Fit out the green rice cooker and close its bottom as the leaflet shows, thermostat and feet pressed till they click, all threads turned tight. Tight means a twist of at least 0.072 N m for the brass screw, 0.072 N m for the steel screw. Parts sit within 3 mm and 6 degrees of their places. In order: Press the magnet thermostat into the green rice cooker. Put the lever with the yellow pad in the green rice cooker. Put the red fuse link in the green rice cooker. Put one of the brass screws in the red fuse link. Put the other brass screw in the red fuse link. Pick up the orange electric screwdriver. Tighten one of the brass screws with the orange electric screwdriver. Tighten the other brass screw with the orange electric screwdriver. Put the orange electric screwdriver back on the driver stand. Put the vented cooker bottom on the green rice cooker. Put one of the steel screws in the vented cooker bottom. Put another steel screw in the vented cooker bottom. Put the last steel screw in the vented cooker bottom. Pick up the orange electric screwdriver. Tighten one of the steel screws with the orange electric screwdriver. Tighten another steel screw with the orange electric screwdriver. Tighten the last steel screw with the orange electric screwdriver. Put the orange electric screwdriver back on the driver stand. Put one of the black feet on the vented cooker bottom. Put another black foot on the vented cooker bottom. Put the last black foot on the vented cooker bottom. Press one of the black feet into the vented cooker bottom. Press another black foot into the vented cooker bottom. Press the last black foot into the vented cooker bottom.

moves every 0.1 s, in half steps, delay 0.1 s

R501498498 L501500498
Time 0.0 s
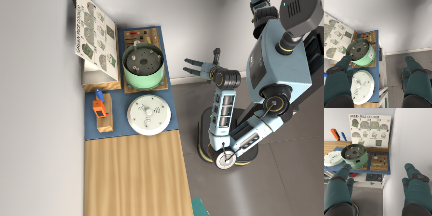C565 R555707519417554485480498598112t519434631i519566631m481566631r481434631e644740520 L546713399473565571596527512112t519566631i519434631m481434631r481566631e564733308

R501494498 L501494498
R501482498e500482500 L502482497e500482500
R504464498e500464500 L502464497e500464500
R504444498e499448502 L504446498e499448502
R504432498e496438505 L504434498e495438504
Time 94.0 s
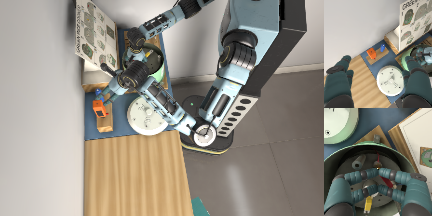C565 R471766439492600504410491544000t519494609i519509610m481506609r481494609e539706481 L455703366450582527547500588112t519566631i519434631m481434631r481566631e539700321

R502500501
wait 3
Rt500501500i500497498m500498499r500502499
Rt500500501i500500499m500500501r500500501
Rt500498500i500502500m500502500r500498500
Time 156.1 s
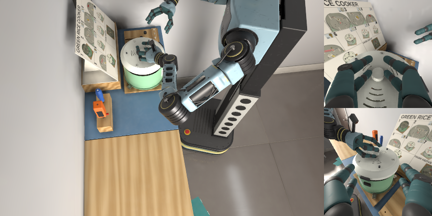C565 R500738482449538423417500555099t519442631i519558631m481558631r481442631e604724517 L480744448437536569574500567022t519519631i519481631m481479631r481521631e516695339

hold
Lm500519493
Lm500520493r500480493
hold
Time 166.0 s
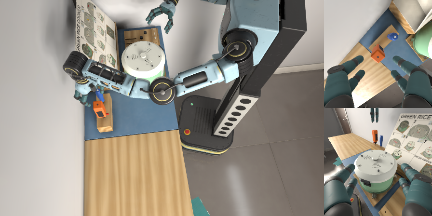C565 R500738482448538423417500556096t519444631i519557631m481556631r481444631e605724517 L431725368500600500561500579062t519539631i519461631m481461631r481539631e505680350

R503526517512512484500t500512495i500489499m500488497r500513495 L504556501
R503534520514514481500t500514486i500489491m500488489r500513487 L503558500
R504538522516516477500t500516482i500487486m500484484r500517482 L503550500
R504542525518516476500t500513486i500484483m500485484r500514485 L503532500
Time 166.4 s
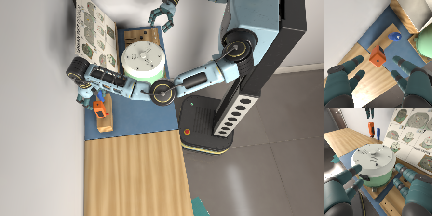C565 R500742484448547429421504561063t519463623i519542628m481541626r481461624e605723519 L431733368500600500561500579062t519539631i519461631m481461631r481539631e506684351

R503542527517518473500t500509490i500487486m500488487r500510489
R503544527517518473500t500509495i500490490m500491491r500509493
R503544527520518472500t500509497i500491494m500492495r500508496
R503546527520518472500t500509499i500492497m500491498r500509498
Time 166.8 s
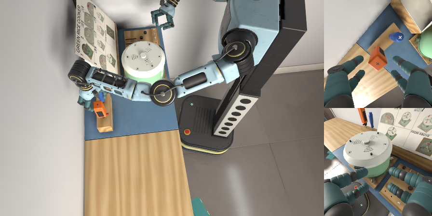C565 R500750489449561439428509568034t519476610i519527612m481526611r481475611e605722521 L431736368500600500561500579062t519539631i519461631m481461631r481539631e506685351

R502544528520520472500i500491498m500491499r500506499
R502544528519520474500m500494500r500505500
R502544528519520474500t500502499i500497498m500498499r500502499
R503546527519518474500t500505497i500493496m500494496r500508496
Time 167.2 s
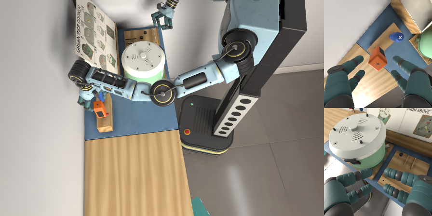C565 R500757493454574451436511576018t519483609i519518609m481517609r481482609e603721523 L431736368500600500561500579062t519539631i519461631m481461631r481539631e506685351

R503546527520518472500t500501500i500498500m500499500r500501500
R503546527520518472500t500499501
R501544526520518472500
R500544527520518472500r500499501
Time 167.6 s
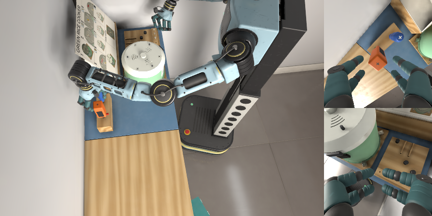C565 R500765498461584463446512583014t519485609i519516609m481515609r481485609e599721523 L431736368500600500561500579062t519539631i519461631m481461631r481539631e506685351

R503546527518518471500
R503546527517518473500
R501546526519520474500
R501546526519518474500
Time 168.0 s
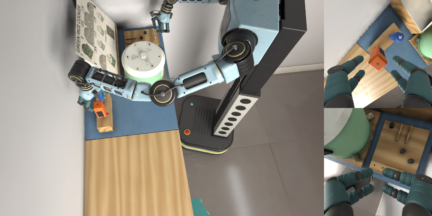C565 R501773502472593475456511589016t519484609i519516609m481516609r481484609e594722522 L431736368500600500561500579062t519539631i519461631m481461631r481539631e506685351

R500544527520518472500
R500544527520518472500
R500546527520518472500
R501548526519518474500
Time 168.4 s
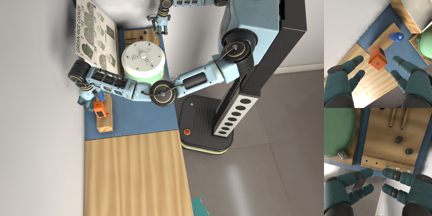C565 R501780507484598487467507594016t519484609i519516609m481516609r481484609e587723521 L431736368500600500561500579062t519539631i519461631m481461631r481539631e506685351

R502552524518516476500
R502554521515514479500
R502554518513512482500
R502550511
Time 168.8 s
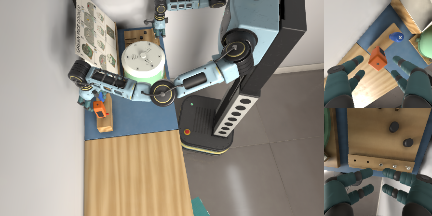C565 R501789511497600497476502597016t519484609i519516609m481516609r481484609e580723518 L431736368500600500561500579062t519539631i519461631m481461631r481539631e506685351

R501544506
R503530502
hold
hold
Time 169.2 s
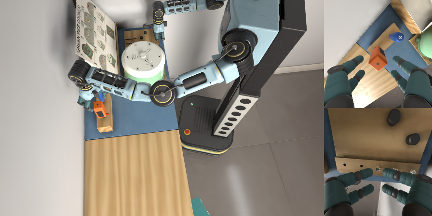C565 R501795512500600500478501598016t519484609i519516609m481516609r481484609e576724515 L431736368500600500561500579062t519539631i519461631m481461631r481539631e506685351

hold
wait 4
Rt500505500i500495500m500495500r500505500
hold
Rt500505500i500495500m500495500r500505500
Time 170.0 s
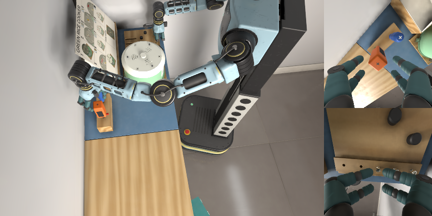C565 R501796512500600500478500598014t519485609i519515609m481515609r481485609e576724515 L431736368500600500561500579062t519539631i519461631m481461631r481539631e506685351

Rt500505500i500495500m500495500r500505500
Rt500505500i500495500m500495500r500505500
Rt500505500i500495500m500495500r500505500
Rt500503500i500499500m500495500r500505500
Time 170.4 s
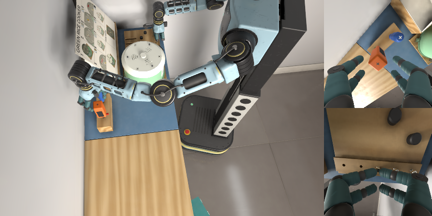C565 R501796512500600500478500598001t519492609i519509609m481509609r481491609e576724515 L431736368500600500561500579062t519539631i519461631m481461631r481539631e506685351

Rt500501498i500498498m500498498r500502498
Rt500502497i500495496m500497496r500503496
hold
Rt500503498m500496497r500504497 L503498502
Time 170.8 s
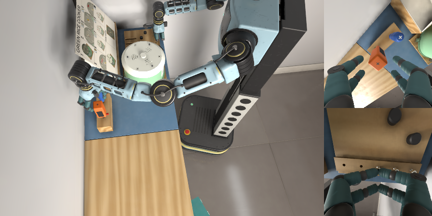C565 R501796512500600500478500598000t519493609i519508609m481506609r481493609e576724515 L431736368500600500561500579062t519539631i519461631m481461631r481539631e506685351

hold
Rm500497499r500503499
hold
hold
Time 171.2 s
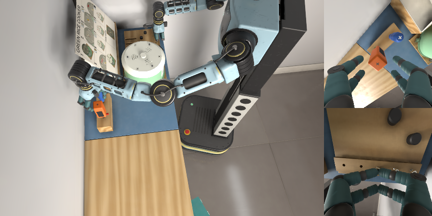C565 R501796512500600500478500598000t519493609i519508609m481506608r481494608e576724515 L431736369500600500561500579062t519539631i519461631m481461631r481539631e506685351

R500492500
R500482500
R500464500
R501444496
R496422475500496500500
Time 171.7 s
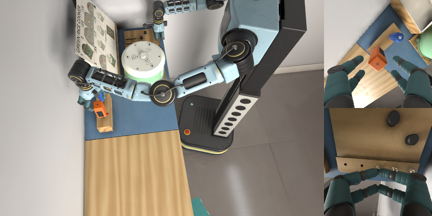C565 R501794512500600500478500598000t519493609i519508609m481506609r481494608e576724516 L431736369500600500561500579062t519539631i519461631m481461631r481539631e506685351

R488402455501492498500
R483390435501488498500
R481382424501486498500
R480380419500486500500
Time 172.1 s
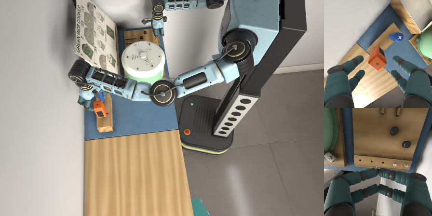C565 R499780507500600500475500597000t519493609i519508609m481506609r481494608e575723516 L431736369500600500561500579062t519539631i519461631m481461631r481539631e506685351

R478380415500486500500
R477386409500484500500
R473396401498484499500e425482463
R469416389498482499500
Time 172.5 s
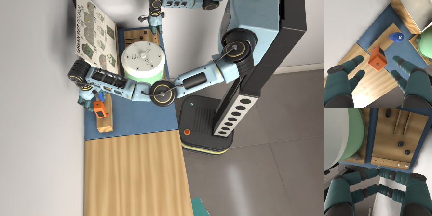C565 R495762493499600500468499595000t519493609i519508609m481506609r481494608e568722513 L431736369500600500561500579062t519539631i519461631m481461631r481539631e506685351

R466436377500482500500
R465460368500480500500
R464478363500480500500
R462490361500480500500
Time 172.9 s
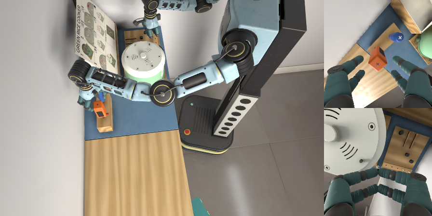C565 R490751475500600500459500591000t519493609i519508609m481506609r481494608e557720504 L431736369500600500561500579062t519539631i519461631m481461631r481539631e506685351

R463496360500480500500
R462498359499480502500
R462500361499482502500
R463502364499482502500e446440414
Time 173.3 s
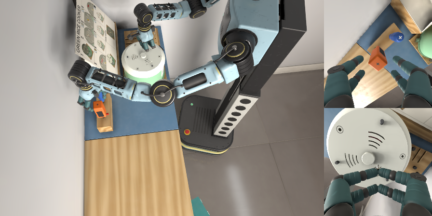C565 R484750453501600501449499586000t519493609i519508609m481506609r481494608e547715490 L431736368500600500561500579062t519539631i519461631m481461631r481539631e506685351

R467508375499482502500e446430428
R476522406e458442452
R485534445e475462470
R495532476
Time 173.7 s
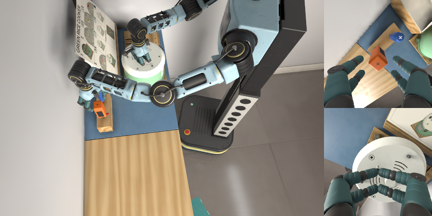C565 R478751433501600502441499581000t519493609i519508609m481506609r481494608e539705477 L431736368500600500561500579062t519539631i519461631m481461631r481539631e506685351

hold
hold
R502502501499498502500
hold
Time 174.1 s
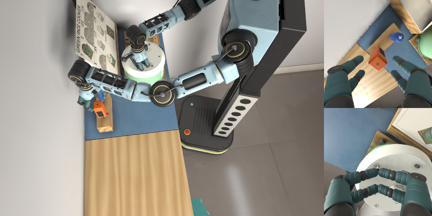C565 R477755429500600501440499580000t519493609i519508609m481506609r481494608e538704476 L431736369500600500561500579062t519539631i519461631m481461631r481539631e506685351

R503500502
hold
hold
hold
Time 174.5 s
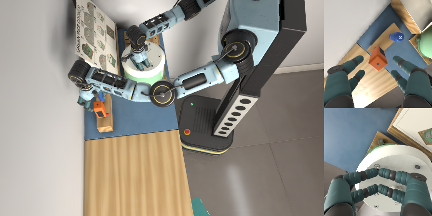C565 R477755429500600501440499580000t519493609i519508609m481506609r481494608e538704476 L431736368500600500561500579062t519539631i519461631m481461631r481539631e506685351

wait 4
R503496502
hold
hold
hold
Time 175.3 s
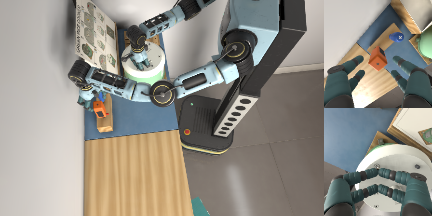C565 R477755429500600501440499580000t519493609i519508609m481506609r481494608e538704476 L431736368500600500561500579062t519539631i519461631m481461631r481539631e506685351

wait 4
R505500504
R506502502
hold
hold
hold
